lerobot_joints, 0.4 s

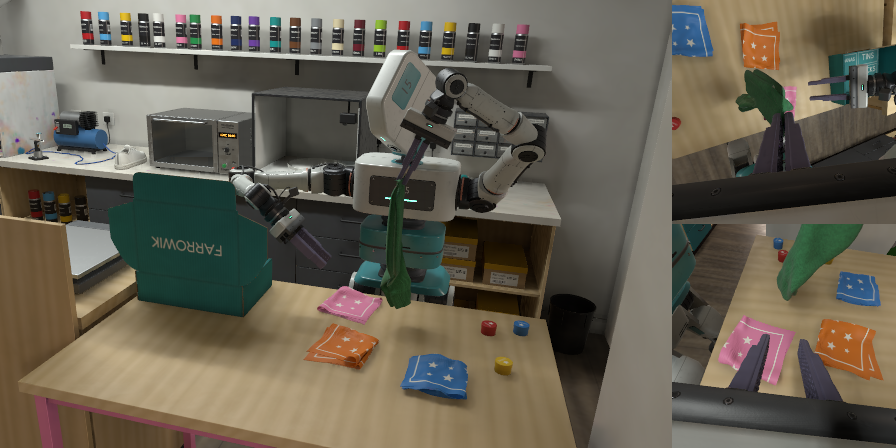R joints 81 74 -76 112 -49 67 -60, 398 -171 164, -1 76 -65, 100 1 -1, 41. L joints 135 22 -91 69 -42 99 60, 423 39 429, 1 -37 -93, 0 -93 37, 4. Torso joints 328. Base. Camera 1767 224 747, -92 -24 -32, -27 96 4
{"right_j1.pos": 81.1, "right_j2.pos": 74.1, "right_j3.pos": -76.3, "right_j4.pos": 112.0, "right_j5.pos": -48.5, "right_j6.pos": 67.2, "right_j7.pos": -59.6, "right_grip.pos": 32, "left_j1.pos": 134.6, "left_j2.pos": 22.3, "left_j3.pos": -91.2, "left_j4.pos": 69.2, "left_j5.pos": -42.3, "left_j6.pos": 99.1, "left_j7.pos": 59.7, "left_grip.pos": 3, "t1.pos": 328.0, "forward.pos": 0.0, "left.pos": 0.0, "turn_left.pos": 0.0}

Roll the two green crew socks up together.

{"right_j1.pos": 81.1, "right_j2.pos": 74.1, "right_j3.pos": -76.3, "right_j4.pos": 112.0, "right_j5.pos": -48.6, "right_j6.pos": 67.1, "right_j7.pos": -59.5, "right_grip.pos": 32, "left_j1.pos": 131.7, "left_j2.pos": 28.3, "left_j3.pos": -92.9, "left_j4.pos": 78.2, "left_j5.pos": -43.9, "left_j6.pos": 93.6, "left_j7.pos": 60.1, "left_grip.pos": 0, "t1.pos": 328.1, "forward.pos": 0.1, "left.pos": 0.0, "turn_left.pos": 0.0}
